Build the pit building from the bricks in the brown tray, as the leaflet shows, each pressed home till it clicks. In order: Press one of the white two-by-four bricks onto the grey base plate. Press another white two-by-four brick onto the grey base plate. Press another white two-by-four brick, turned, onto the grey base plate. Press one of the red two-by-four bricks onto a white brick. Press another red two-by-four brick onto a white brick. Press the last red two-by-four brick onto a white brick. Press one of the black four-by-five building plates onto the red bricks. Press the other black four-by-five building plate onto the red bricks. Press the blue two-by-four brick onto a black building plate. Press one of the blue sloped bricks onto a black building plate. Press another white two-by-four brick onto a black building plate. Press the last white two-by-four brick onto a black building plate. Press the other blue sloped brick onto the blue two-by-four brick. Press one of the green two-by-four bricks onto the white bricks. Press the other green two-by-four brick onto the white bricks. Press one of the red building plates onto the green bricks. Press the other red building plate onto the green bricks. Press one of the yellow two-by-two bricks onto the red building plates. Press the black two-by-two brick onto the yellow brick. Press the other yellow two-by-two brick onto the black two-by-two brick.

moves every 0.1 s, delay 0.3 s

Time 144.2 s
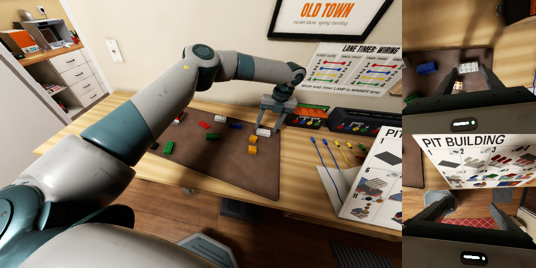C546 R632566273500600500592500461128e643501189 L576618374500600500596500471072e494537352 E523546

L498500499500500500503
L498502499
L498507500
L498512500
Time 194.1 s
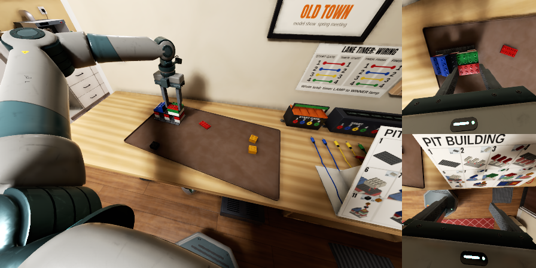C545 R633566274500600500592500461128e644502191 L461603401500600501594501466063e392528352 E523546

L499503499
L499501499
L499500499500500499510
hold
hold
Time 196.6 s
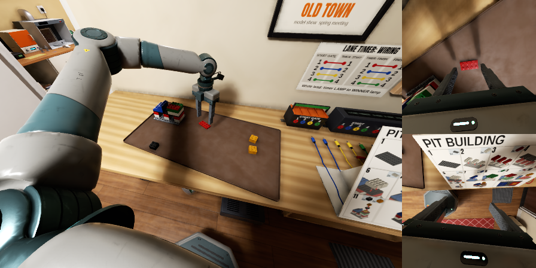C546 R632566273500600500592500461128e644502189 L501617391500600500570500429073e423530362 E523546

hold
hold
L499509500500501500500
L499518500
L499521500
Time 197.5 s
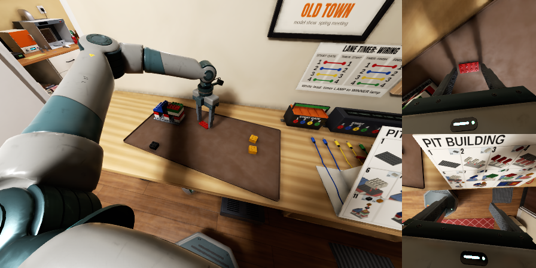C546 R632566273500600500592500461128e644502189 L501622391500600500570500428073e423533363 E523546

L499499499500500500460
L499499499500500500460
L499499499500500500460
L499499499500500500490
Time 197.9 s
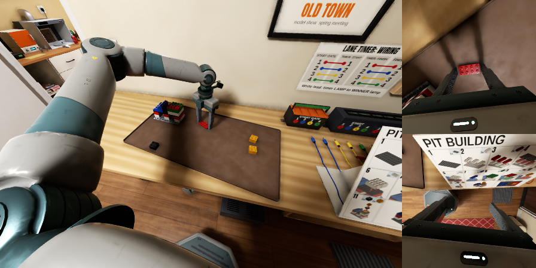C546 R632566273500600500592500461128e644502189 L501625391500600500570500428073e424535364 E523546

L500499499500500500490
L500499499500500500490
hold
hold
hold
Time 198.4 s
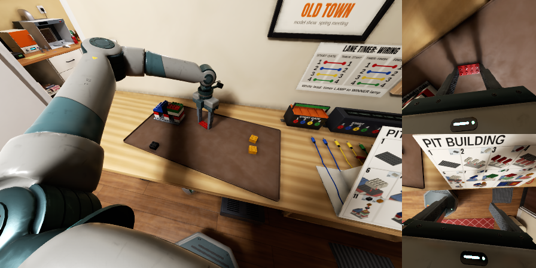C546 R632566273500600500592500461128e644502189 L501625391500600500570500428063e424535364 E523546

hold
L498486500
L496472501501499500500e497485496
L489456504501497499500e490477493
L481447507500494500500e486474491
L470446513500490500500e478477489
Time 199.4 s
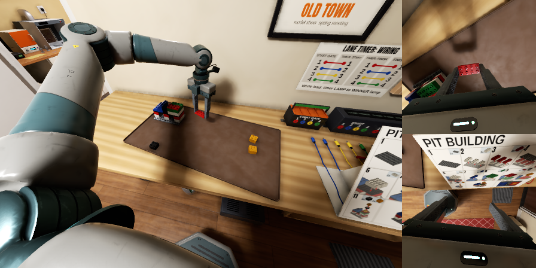C546 R632566273500600500592500461128e644501189 L493605395500600500576500435063e416525360 E523546

L445484525500481501500
L448494523500482501500e475503491
L454504520500484500500e479506493
L467512514500489500500
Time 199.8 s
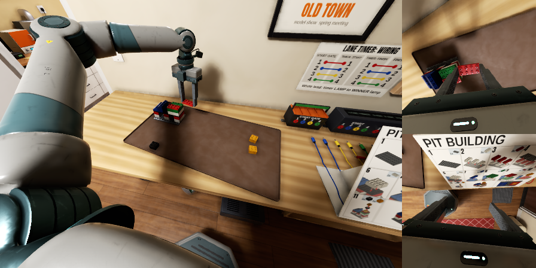C546 R632566273500600500592500461128e644501189 L479596402500600500586500450063e408523356 E523546

L480516509
L491513503
L496507501501499501500
L499502499
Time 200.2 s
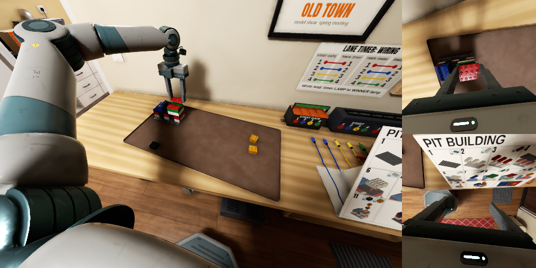C546 R632566273500600500592500461128e644501189 L465597408501600499594499465063e400524353 E523546

hold
hold
hold
L499501498
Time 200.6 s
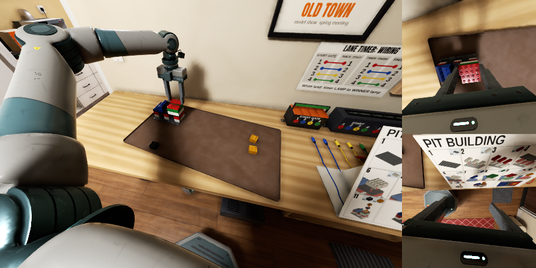C546 R632566273500600500592500461128e644501189 L463600409500600500594500466063e399526353 E523546

L499502498
L499502497
L499502498
L499501498
hold
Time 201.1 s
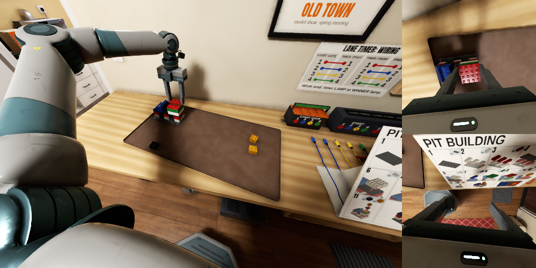C546 R632566273500600500592500461128e644501189 L463601408500600500594500466063e398526353 E523546

L499500498
L499502498
L500504499
L500507499
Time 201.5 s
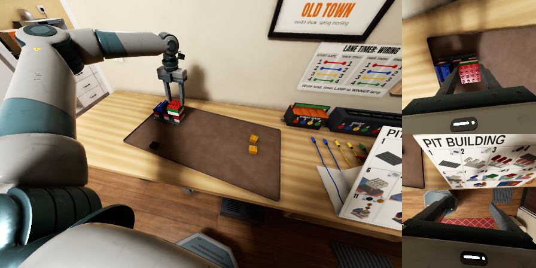C546 R632566273500600500592500461128e644501189 L463601408500600500594500466063e398527353 E523546

L500513499
L499518499
L499519499
hold
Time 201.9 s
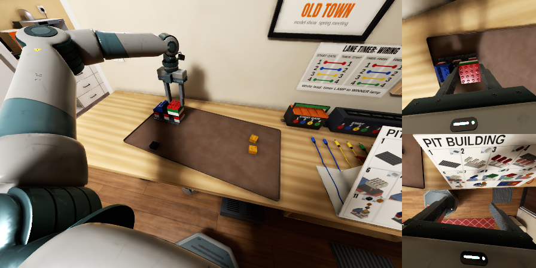C545 R632566274500600500592500461128e644501190 L463602408499600501594501466063e398527354 E523546

hold
hold
L499509499
L499503499
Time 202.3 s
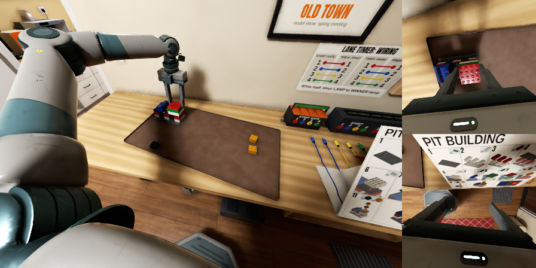C545 R633566274500600500592500461128e644501191 L463603409499600501594501466063e398528355 E523546

L499501499
L499500499500500499510
hold
hold
hold
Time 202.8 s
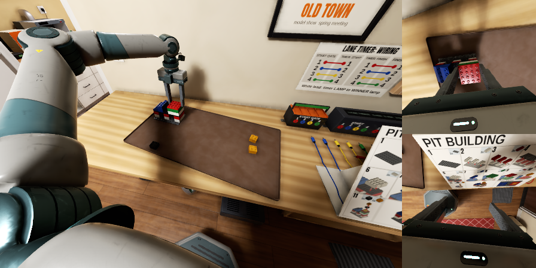C545 R633566274500600500592500461128e644501190 L463603408499600500594501466063e398528354 E523546

L500495498e504495501
L500482499e505490500
L504469497e507485499
L523468489500502500500e516483502
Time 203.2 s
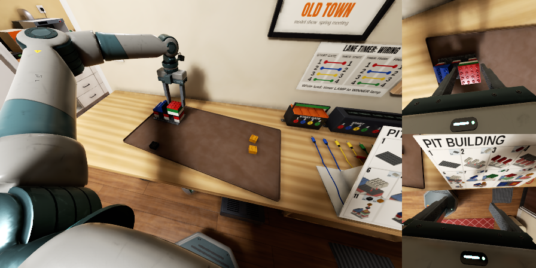C546 R632566273500600500592500461128e644501189 L463603408500600500594500466073e398528353 E523546

L545477478500503500470e528484507
L562491470500505500500e539487512
L570501466500505500500e545491514
L572509465499505500500e549494514
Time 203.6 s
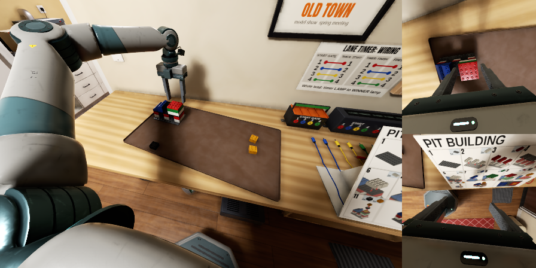C546 R632566273500600500592500461128e644501189 L465596407500600500594500466073e399524353 E523546

L572512465500505500500e553496514
L571514465500505500500e555499513
L571515465500505499500e558501512
L571517465500505499500e560504510
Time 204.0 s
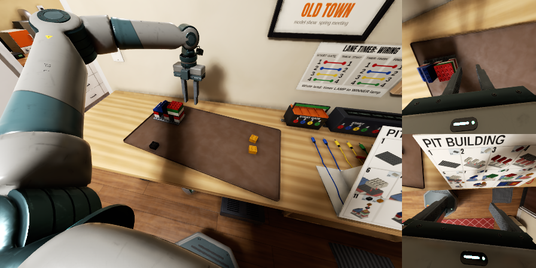C546 R632566274500600500592500461128e644501189 L487595397500600500592500461043e412520357 E523546

L571518466500505499500e562505507
L570520466500505499500e565507505
L570520466500504499500e566509502
L569521466500504499500e567512499
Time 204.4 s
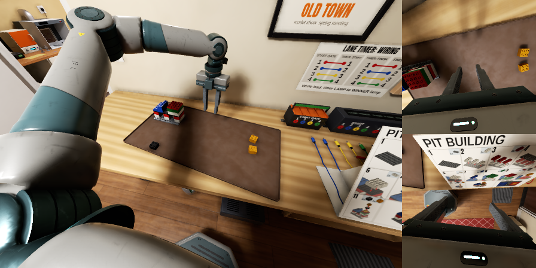C546 R632566273500600500592500461128e644501189 L514601385499600500589501455043e436520361 E523546

L568522467500505499500e568515496
L565523468500505499500e566516493
L559523471500504499500
L547521477500503499500
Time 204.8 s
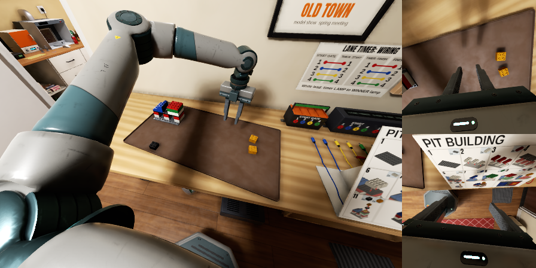C546 R632566273500600500592500461128e644501189 L535607375499600500587501451043e452521362 E523546

L533518483500502499500
L518512490
hold
hold
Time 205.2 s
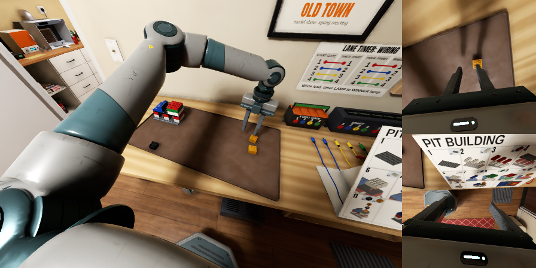C546 R632566273500600500592500461128e643501189 L555614366499600500585501447043e472526359 E523546

hold
hold
L499506499
L499513499
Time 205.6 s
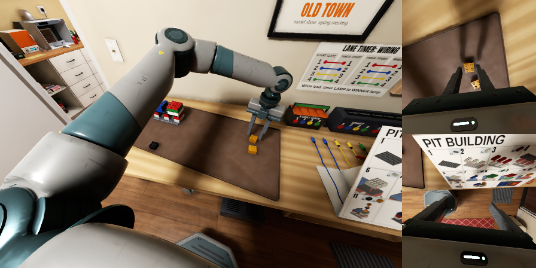C546 R632566273500600500592500461128e643501189 L560618363500600500584500446043e477529358 E523546

L499516499
L499513500
hold
hold
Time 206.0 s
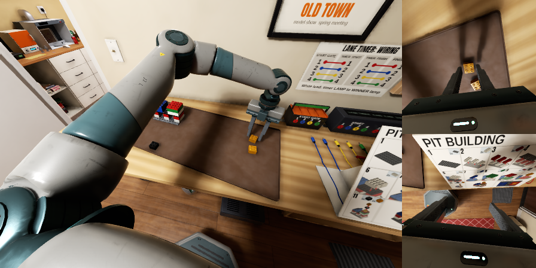C546 R632566273500600500592500461128e643501189 L560620363500600500584500446043e477530359 E523546

L499500499
L499500499500501500460
L499500499500501500460
L499499500500500500460
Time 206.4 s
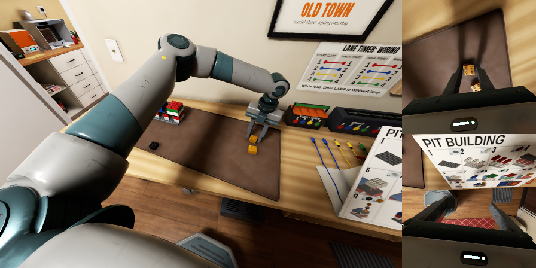C546 R632566273500600500592500461128e643501189 L560623363500600500584500446043e478532359 E523546

hold
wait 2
L498499499
hold
hold
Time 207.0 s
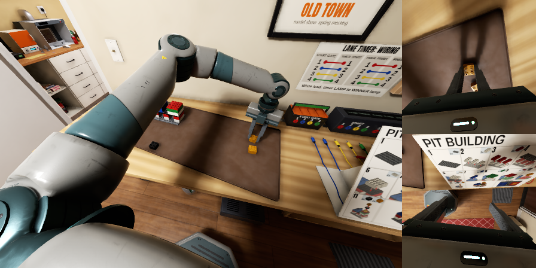C546 R632566273500600500592500461128e643501189 L560623363500600500584500446030e478532359 E523546

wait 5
L494486501e496490499
L487473504
L469466512500498500500
L450468519500497500500
L436472526500496500500e440483509
L430475528500495500500e435485507
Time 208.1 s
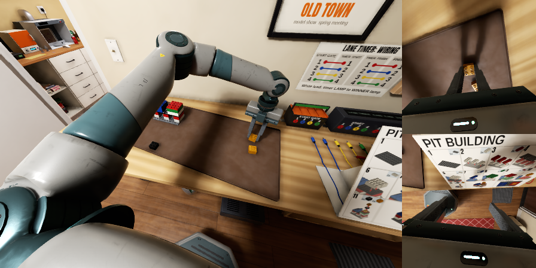C546 R632566273500600500592500461128e643501189 L559620364500600500584500446030e476530359 E523546

L429478529499495500500e435487504
L429480528499495501500
L429480528500495501500
L428481528500495501500
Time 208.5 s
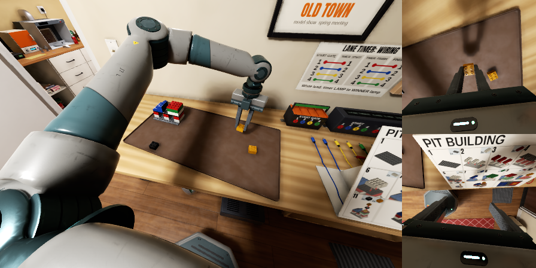C546 R632566273500600500592500461128e643501189 L541610371501600501586500449030e458523361 E523546

L427482529500495500500e438496493
L427483529500495500500
L427484529500495501500
L427485529500495501500
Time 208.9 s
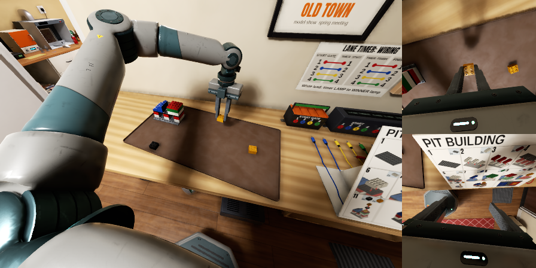C546 R632566273499600500592500461128e644501189 L518603381500600500589500454030e435520361 E523546

L427487529500495501500e451504487
L428488529500495500500e453504485
L431491527500496500500e459505486
L436494525500496500500
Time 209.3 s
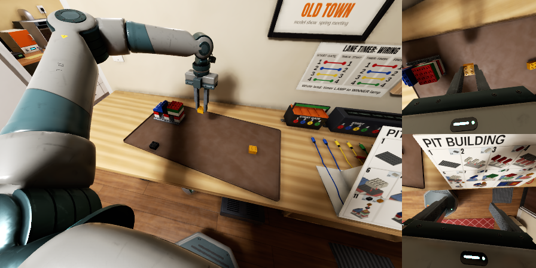C546 R632566273500600500592500461128e644502189 L491598392500600500592500460030e411521357 E523546

L449500520500497501500
L463504515500497501500
L479505508
hold
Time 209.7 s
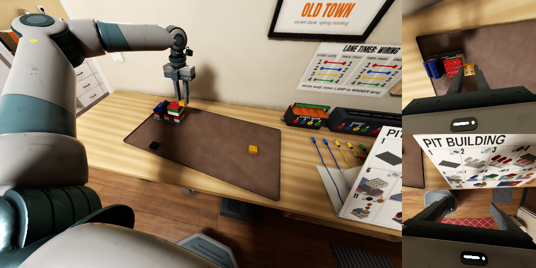C546 R632566273500600500592500461128e644501189 L469595401501600500594499465030e397523352 E523546

hold
hold
hold
hold
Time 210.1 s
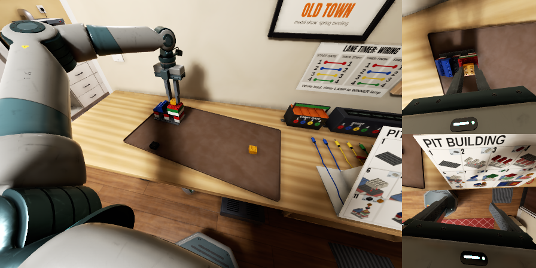C546 R632566274500600500592500461128e644501189 L462597404500600499594500466030e395525351 E523546

hold
hold
L501499499
hold
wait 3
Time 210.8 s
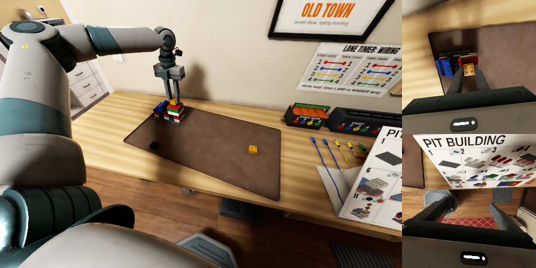C546 R632566273500600500592500461128e644501189 L462597404500600500594500466030e395525351 E523546

L499501499
L500502499
L500504499
L500504499
L499506499501500500500
L499507499
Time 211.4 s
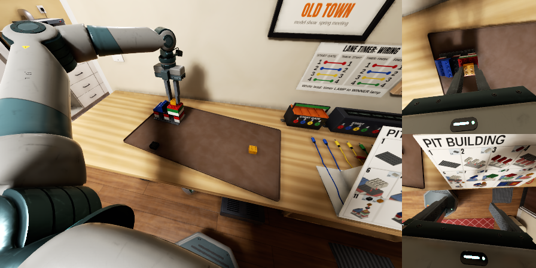C546 R632566273500600500592500461128e644501189 L462597404500600500594500466030e395525351 E523546

L499509499
L499510499
L499510499
hold
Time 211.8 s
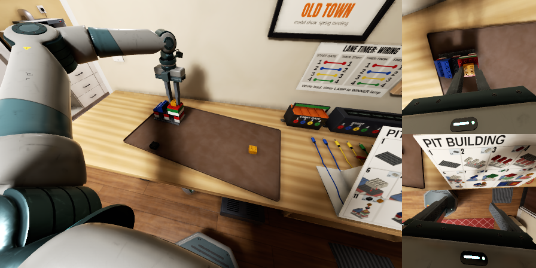C546 R632566274500600500592500461128e644501189 L462598404500600500594500467030e395525351 E523546

hold
L499505499
L499501499
L499500499
L499499499499500500510
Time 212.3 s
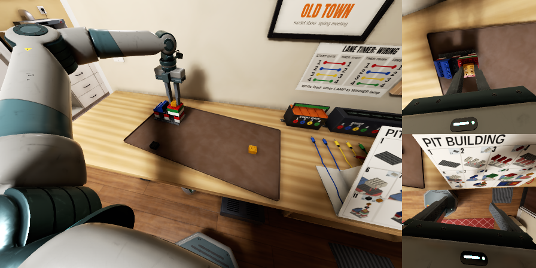C545 R633566274500600500592500461128e644501190 L462599405500600501594500467030e395526352 E523546

hold
hold
hold
L500497499
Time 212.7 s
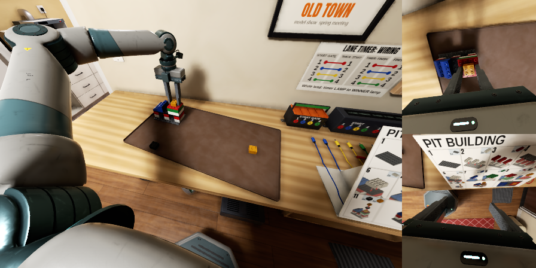C546 R633566274500600500592500461128e644501189 L462599404500600500594500467040e395526351 E523546

L499486497e501492498
L497476493e498488495
L490479475e484490488
L482491456e469498481
L476506442500501500500e458507476
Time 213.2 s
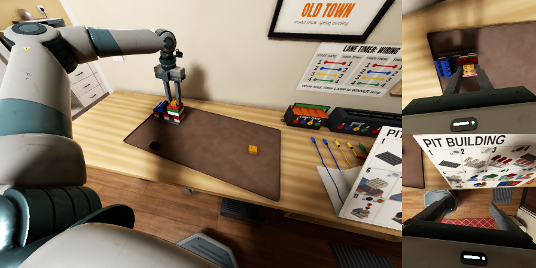C546 R632566273500600500592500461128e644501189 L462597404500600500594500467040e395525351 E523546

L474517437e456514475
L474525436e458519475
L475529437e460522475
L476532438e463525475
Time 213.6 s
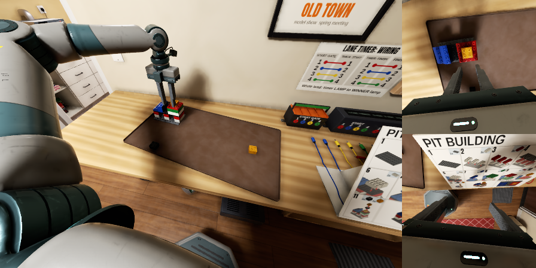C546 R632566273500600500592500461128e644502189 L456596388500600501594500466040e382525344 E523546

L477533440e465526475
L478534444499501500500e469526476
L481533451e474524479
L486528463
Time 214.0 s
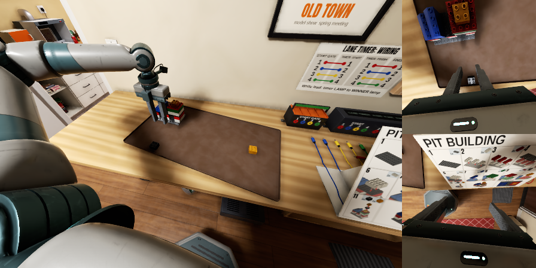C546 R633566274500600500592500461128e644501189 L448606368500600501594500466040e369533335 E523546

L491523474
L495514486
L497507493
hold
